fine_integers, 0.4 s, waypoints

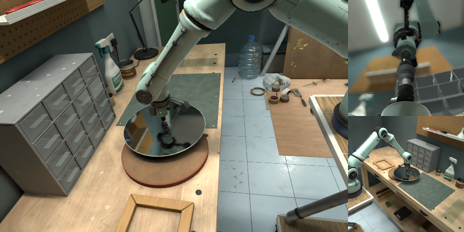R 868 -88 55, 3 -2 -100, 0 100 -2, 0. Camera 643 520 582, 23 -76 -61, -97 -19 -13
86830,-8777,5480,41,31077,-306,0

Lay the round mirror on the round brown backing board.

85606,-1800,5202,-25,31087,-279,0
